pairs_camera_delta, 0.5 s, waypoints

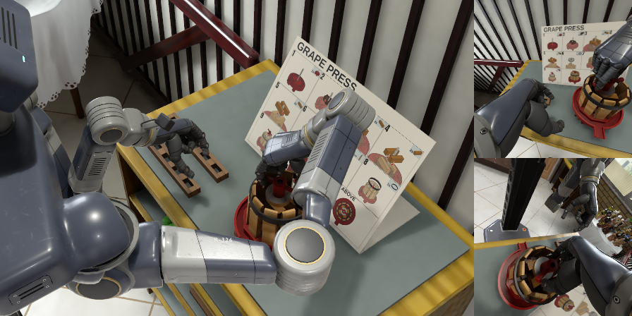R 88 51 1226, 1 67 74, -98 -15 15, 35, tips 15 12 124, 15 81 125, 6 44 74, -10 41 66, -21 39 60. L -83 7 1248, 45 74 51, -42 68 -60, 33, tips 15 -14 124, 15 -80 125, 6 -44 74, -9 -40 66, -21 -39 59. Base. Camera 1143, 0 -66 -75

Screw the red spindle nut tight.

R: position x=+0 y=+0 z=-1 rotation rx=+0.3 ry=+36.0 rz=+40.5 grip=+1 thumb thumb_x=-1 thumb_y=-1 thumb_z=+1 index index_x=-1 index_y=+0 index_z=-1 middle middle_x=+0 middle_y=+0 middle_z=+0 ring ring_x=+0 ring_y=+0 ring_z=+0 little little_x=+0 little_y=+0 little_z=+0 | L: position x=+0 y=+0 z=-1 rotation rx=+0.1 ry=+0.0 rz=+0.0 grip=-1 thumb thumb_x=+0 thumb_y=+0 thumb_z=+0 index index_x=+0 index_y=+0 index_z=+0 middle middle_x=+0 middle_y=+0 middle_z=+0 ring ring_x=+0 ring_y=+0 ring_z=-1 little little_x=+0 little_y=+0 little_z=+0 | base forward=+0 left=+0 turn_left=+0.0
